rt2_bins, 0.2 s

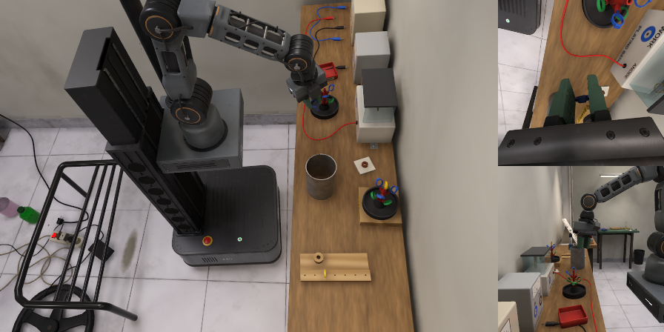R 423 -38 175, 15 4 -99, 88 45 15, 20. Base. Camera 376 -771 1028, -14 52 -84, 99 1 -15

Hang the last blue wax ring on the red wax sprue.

0 131 170 118 119 136 176 202 128 128 128
